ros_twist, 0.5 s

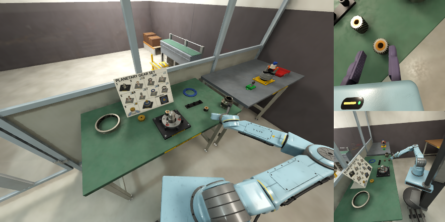R 582 -189 59, 81 -10 -58, -12 -99 0, 48. Base. Head 2 46. Camera 21 187 672, 70 2 -72, 3 -100 0

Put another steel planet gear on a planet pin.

twist: {linear: {x: 0.042, y: -0.001, z: -0.039}, angular: {x: 0.00, y: 0.00, z: 0.00}}
gripper: {position: 0.045}
cmd_vel: {linear: {x: 0.000, y: 0.000}, angular: {z: 0.000}}
head: {pan: 0.00, tilt: 0.00}
